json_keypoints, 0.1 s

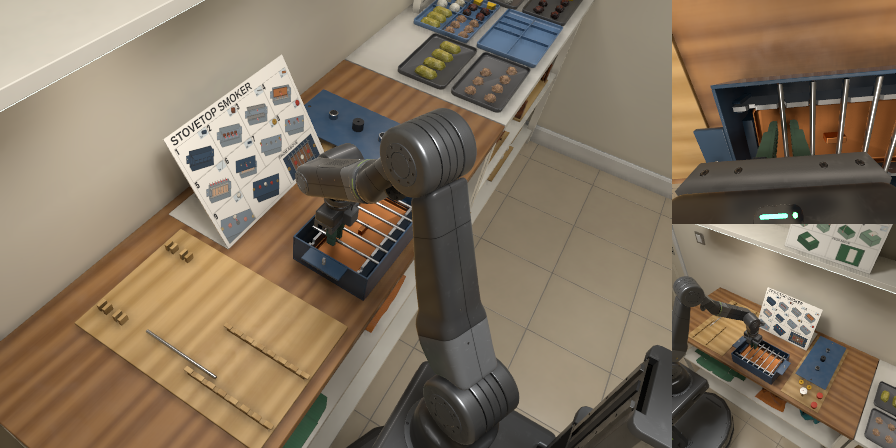R 477 -240 67, 0 1 -100, -3 -100 -1, 17. Base. Camera 95 477 1036, 31 -58 -75, -84 -54 7
{"arm": {"points": [476.3, -240.9, 187.4, 477.0, -221.8, 67.5, 476.1, -258.7, 67.3]}, "base": [0.0, 0.0, 0.000]}

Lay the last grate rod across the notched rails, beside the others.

{"arm": {"points": [476.8, -240.9, 196.4, 477.5, -218.3, 76.6, 476.4, -262.2, 76.3]}, "base": [0.1, 0.1, 0.000]}
